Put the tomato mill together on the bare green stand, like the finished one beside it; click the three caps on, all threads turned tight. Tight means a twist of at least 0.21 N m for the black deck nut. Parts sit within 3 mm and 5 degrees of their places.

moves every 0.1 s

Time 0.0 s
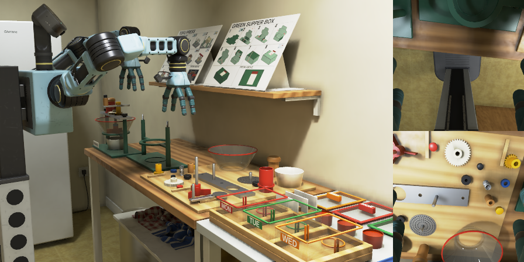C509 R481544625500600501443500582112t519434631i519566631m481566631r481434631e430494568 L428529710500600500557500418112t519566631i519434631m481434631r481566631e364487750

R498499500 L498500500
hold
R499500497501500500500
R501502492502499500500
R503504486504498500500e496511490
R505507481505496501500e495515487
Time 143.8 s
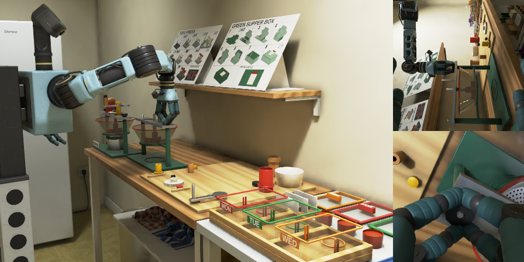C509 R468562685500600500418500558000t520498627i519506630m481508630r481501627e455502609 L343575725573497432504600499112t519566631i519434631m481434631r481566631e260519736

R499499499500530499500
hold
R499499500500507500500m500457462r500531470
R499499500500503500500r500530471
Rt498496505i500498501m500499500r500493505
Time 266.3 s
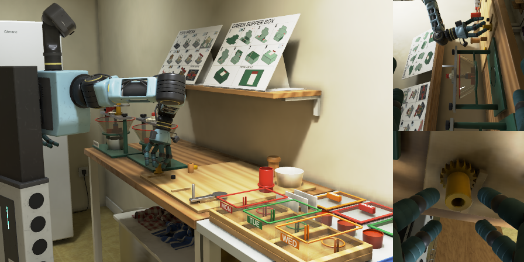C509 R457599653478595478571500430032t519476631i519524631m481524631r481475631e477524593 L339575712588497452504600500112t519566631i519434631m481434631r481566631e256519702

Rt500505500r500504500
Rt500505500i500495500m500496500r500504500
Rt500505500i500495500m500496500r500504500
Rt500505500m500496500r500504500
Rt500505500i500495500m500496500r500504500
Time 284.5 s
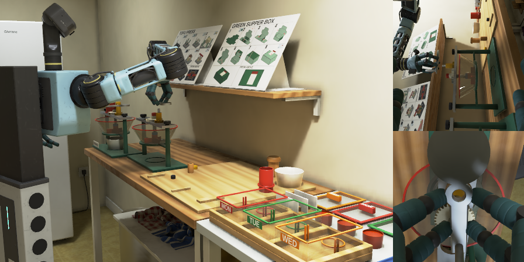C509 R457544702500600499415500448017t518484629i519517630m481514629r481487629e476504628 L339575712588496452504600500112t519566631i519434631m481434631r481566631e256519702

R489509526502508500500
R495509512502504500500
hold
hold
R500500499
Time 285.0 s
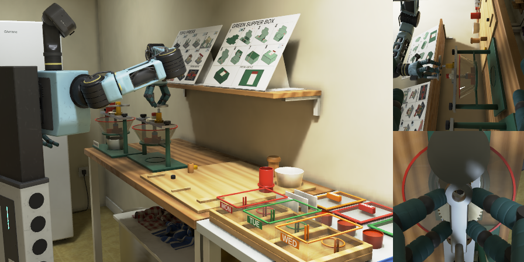C509 R456546707500600500412500452017t518484629i519517630m481514629r481487629e475504634 L339575712588496452504600500112t519566631i519434631m481434631r481566631e256519702

hold
hold
hold
R500499497
hold
R500499497
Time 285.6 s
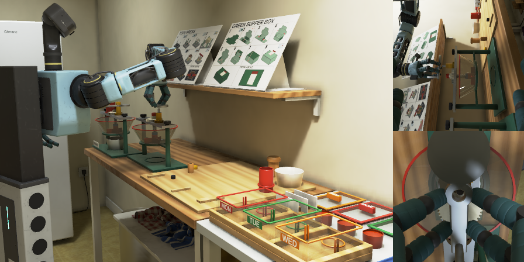C509 R456546707500600500412500452017t518484629i519517630m481514629r481487629e475504634 L339575712588496452504600500112t519566631i519434631m481434631r481566631e256519702

hold
hold
R499501499499500501500
R498503500498500501500
R498505500498500502500t500527485i500456466m500462473r500537474
R498505500498501502500
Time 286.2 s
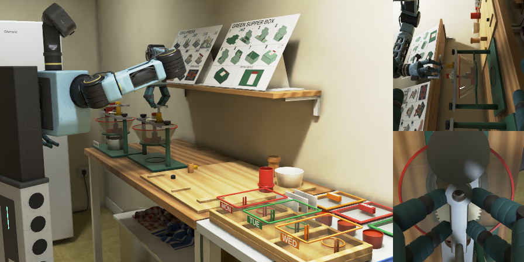C509 R455548707499600498412498452017t518484629i519517630m481514629r481487629e475504634 L339575712588496452504600500112t519566631i519434631m481434631r481566631e256519702

hold
R499501499499500501500
R500501499
R500503499
R500504499
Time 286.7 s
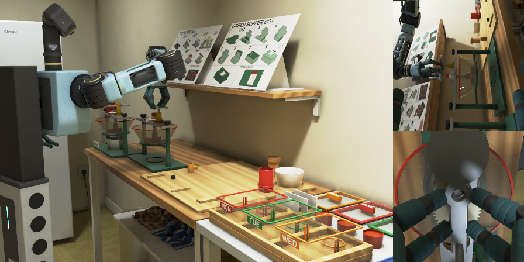C509 R455549707497600497412496452017t518484629i519517630m481514629r481487629e475505635 L339575712588496452504600500112t519566631i519434631m481434631r481566631e256519702

R500504498
R500503498
hold
hold
hold
R500503498
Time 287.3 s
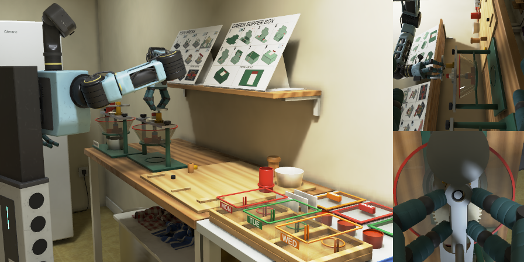C509 R455550707497600497412496452017t518484629i519517630m481514629r481487629e475505635 L339575712588496452504600500112t519566631i519434631m481434631r481566631e256519702

R500507498
R500509498e500500499
R500509498t501521490i500464477m499469482r499529483
Rt500508497i500486494m500489495r500511495
Rt500499500i500501500m500501500r500499500
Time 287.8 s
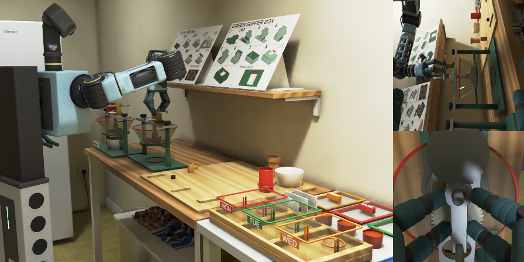C509 R455553707497600497412496452019t518482629i519518630m481515630r481486629e476506635 L339575712588496452504600500112t519566631i519434631m481434631r481566631e256519702

Rt500497500i500503500m500503500r500497500
Rt500497500i500503500m500503500r500497500
hold
hold
Rm500504501r500496501
Rt501498501i500502500m500505501r500495501
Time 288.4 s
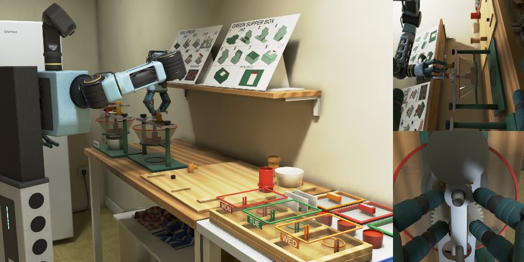C509 R455553707497600497412496452026t518479629i519521630m481519630r481481629e476506635 L339575712588496452504600500112t519566631i519434631m481434631r481566631e256519702

Ri500502501r500495502
Rt501498501r500496501
Rt500498501m500502501
R500498499i500501500
R500489499
R499479499
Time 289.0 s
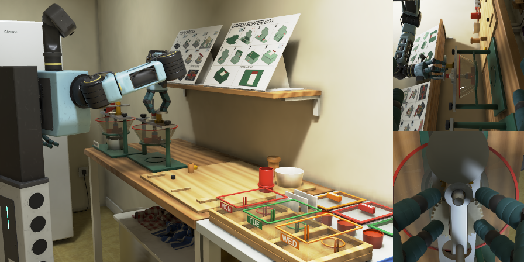C509 R455553707497600497412496452031t518476631i519524631m481524631r481477631e475505635 L339575712588496452504600500112t519566631i519434631m481434631r481566631e256519702

R499468499
R500463497t500498500i500502500m500502499r500497500
R508467490500502500500
R516476481500505500500m500502500
R528494468500508500500
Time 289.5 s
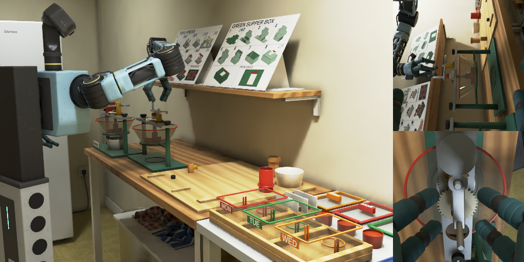C509 R457539705497600497411496454035t518474631i519526631m481525631r481474631e474501633 L339575712588496452504600500112t519566631i519434631m481434631r481566631e256519702

R538509459501510499500
R543521453501511499500
R543526452500512499500
R540532454500513499500
R537537457500514499500e501520454
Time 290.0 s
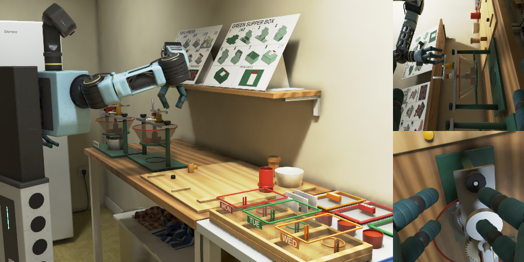C509 R474547687498600499405497470035t518474631i519526631m481526631r481474631e479509613 L339575712588497452504600500112t519566631i519434631m481434631r481566631e256519702

R533545461500514499500
R528550465500514499500
R523556469500515498500
R519560473500515498500
R515562477500515498500
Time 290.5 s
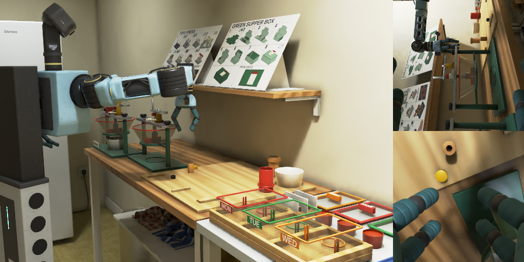C509 R487570672499600500400499491035t518474631i519526631m481526631r481474631e478519596 L339575712588497452504600500112t519566631i519434631m481434631r481566631e256519702

R513561479500515499500
R509552483500512499500
R507539487500509499500
R503523492500505499500
hold
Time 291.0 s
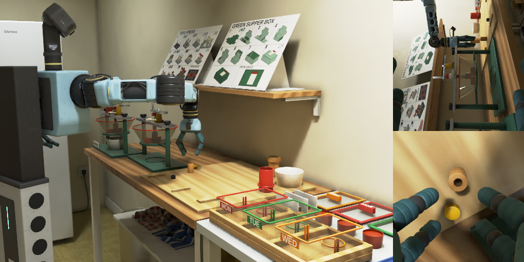C509 R491590665500600500400500508035t518474631i519526631m481526631r481474631e476525591 L339575712588497452504600500112t519566631i519434631m481434631r481566631e256519702

hold
hold
R500499500
R500500500
R500507501
R499515502501500500500
